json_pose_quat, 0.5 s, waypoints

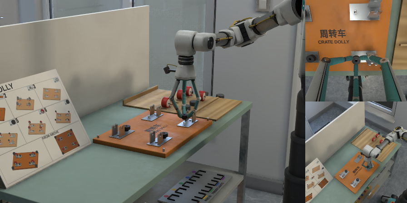R 462 -140 64, 0 1 -100, -71 -70 0, 24, tips 0 -18 198, 16 10 199, -16 8 199. Base. Camera 143 1662 636, 23 -93 -27, -97 -24 0
{"arm": {"position": [0.462, -0.140, 0.064], "rotation": [0.003, -0.922, 0.387, 0.001], "gripper": 0.024, "thumb": [0.000, -0.018, 0.198], "index": [0.016, 0.010, 0.199], "middle": [-0.016, 0.008, 0.199]}, "base": [0.000, 0.000, 0.000]}

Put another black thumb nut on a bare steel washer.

{"arm": {"position": [0.461, -0.138, 0.048], "rotation": [-0.001, -0.919, 0.393, -0.001], "gripper": 0.009, "thumb": [0.000, -0.009, 0.196], "index": [0.004, 0.002, 0.194], "middle": [-0.004, 0.002, 0.195]}}
